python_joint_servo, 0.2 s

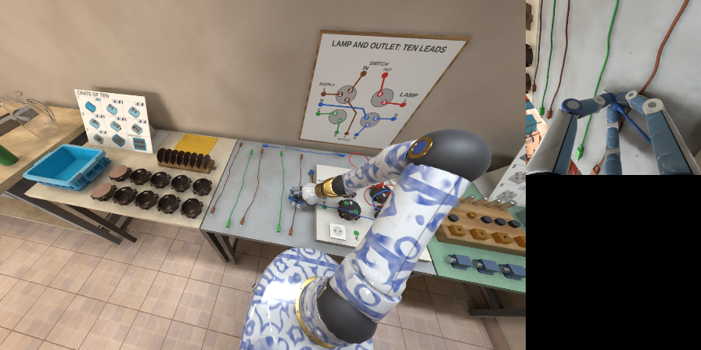R joints 26 38 23 127 64 27 37, 453 113 18, 15 60 -78, -20 -76 -62, 11, tips 0 -12 146, 13 6 147, -13 6 147. Torso joints 518. Base. Head 12 52. Camera 14 166 716, 61 13 -78, 20 -98 0
arm.servo_j([0.458, 0.657, 0.399, 2.220, 1.109, 0.479, 0.638])
arm.gripper.move(0.011)
arm.move_thumb(0.000, -0.012, 0.146)
arm.move_index(0.013, 0.006, 0.147)
arm.move_middle(-0.013, 0.006, 0.147)
torso.move(0.518)
base.move(0.000, 0.000, 0.000)
head.move(0.202, 0.900)

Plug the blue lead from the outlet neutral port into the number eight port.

arm.servo_j([0.459, 0.657, 0.399, 2.220, 1.109, 0.479, 0.637])
arm.gripper.move(0.000)
arm.move_thumb(0.000, 0.004, 0.136)
arm.move_index(-0.011, -0.007, 0.130)
arm.move_middle(0.011, -0.006, 0.130)
